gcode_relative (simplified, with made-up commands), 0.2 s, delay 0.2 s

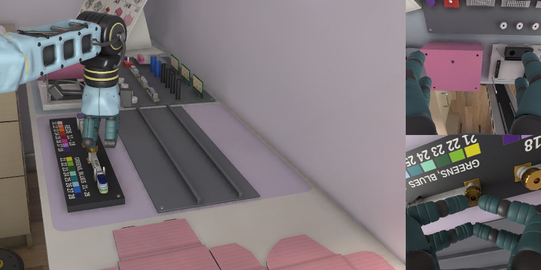R 385 -293 814, 0 -1 -100, 30 95 0, 9, tips 19 -12 109, 19 12 109, -19 6 108, -19 -6 108. L 498 246 1023, 0 0 -100, 0 -100 0, 112, tips 19 66 131, 19 -66 131, -19 -66 131, -19 66 131. Base. Camera 243 -1046 1216, 38 82 -43, 92 -38 8

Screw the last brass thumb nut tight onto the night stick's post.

T1 G91 G1 X-4.7 Y-3.0 Z-0.1 A0.1 B-0.1 C-18.7 S0.0
